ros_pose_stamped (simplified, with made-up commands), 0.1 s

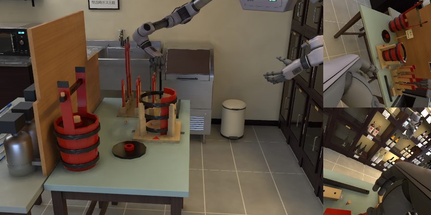R 324 -516 254, 5 4 -100, -16 99 3, 33, tips 15 23 124, 23 71 125, 5 70 125, -11 40 66, -27 38 59. L 278 163 363, -30 -95 -8, -72 17 67, 96, tips 15 12 123, 26 -105 124, 5 -106 125, -16 -106 122, -40 -102 103. Base. Camera 1922 711 795, -75 -56 -37, -60 80 0
right_pose: {position: {x: 0.3240, y: -0.5160, z: 0.2538}, orientation: {x: -0.080, y: 0.996, z: 0.018, w: 0.028}}
right_gripper: {position: 0.0329}
right_thumb: {thumb_x: 0.0148, thumb_y: 0.0229, thumb_z: 0.1243}
right_index: {index_x: 0.0226, index_y: 0.0710, index_z: 0.1249}
right_middle: {middle_x: 0.0050, middle_y: 0.0705, middle_z: 0.1252}
right_ring: {ring_x: -0.0113, ring_y: 0.0402, ring_z: 0.0662}
right_little: {little_x: -0.0270, little_y: 0.0375, little_z: 0.0591}
left_pose: {position: {x: 0.2780, y: 0.1627, z: 0.3631}, orientation: {x: 0.621, y: -0.395, z: 0.178, w: 0.653}}
left_gripper: {position: 0.0960}
left_thumb: {thumb_x: 0.0151, thumb_y: 0.0120, thumb_z: 0.1231}
left_index: {index_x: 0.0259, index_y: -0.1055, index_z: 0.1244}
left_middle: {middle_x: 0.0050, middle_y: -0.1062, middle_z: 0.1253}
left_ring: {ring_x: -0.0161, ring_y: -0.1063, ring_z: 0.1217}
left_little: {little_x: -0.0397, little_y: -0.1021, little_z: 0.1032}
base: {forward: 0.0000, left: 0.0000, turn_left: 0.000}

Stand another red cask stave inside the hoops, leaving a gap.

right_pose: {position: {x: 0.2997, y: -0.5465, z: 0.2478}, orientation: {x: -0.201, y: 0.980, z: 0.006, w: 0.009}}
right_gripper: {position: 0.0328}
right_thumb: {thumb_x: 0.0148, thumb_y: 0.0230, thumb_z: 0.1243}
right_index: {index_x: 0.0225, index_y: 0.0708, index_z: 0.1249}
right_middle: {middle_x: 0.0050, middle_y: 0.0701, middle_z: 0.1253}
right_ring: {ring_x: -0.0114, ring_y: 0.0403, ring_z: 0.0655}
right_little: {little_x: -0.0274, little_y: 0.0377, little_z: 0.0585}
left_pose: {position: {x: 0.2782, y: 0.1628, z: 0.3632}, orientation: {x: 0.621, y: -0.395, z: 0.178, w: 0.653}}
left_thumb: {thumb_x: 0.0150, thumb_y: 0.0120, thumb_z: 0.1231}
left_index: {index_x: 0.0259, index_y: -0.1054, index_z: 0.1244}
base: {forward: 0.0001, left: 0.0001, turn_left: 0.000}
